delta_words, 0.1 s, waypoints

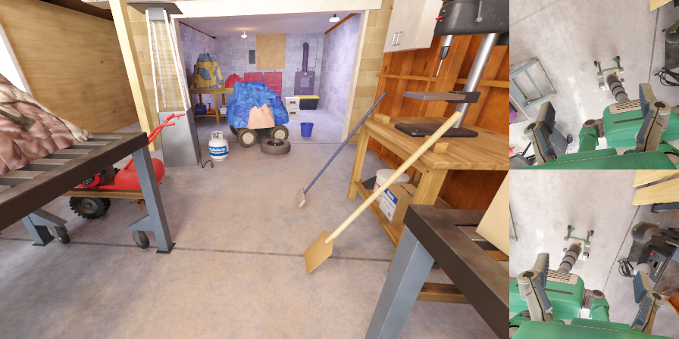R -769 -113 -3468, 0 100 0, 98 0 -19, 116. L -1129 -126 -3396, 0 100 0, 98 0 -19, 116. Base. Camera 1344, -1 43 90, 100 2 0

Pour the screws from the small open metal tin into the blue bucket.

R right 0 tipaway 0 L right 0 tipaway 0 B530500500
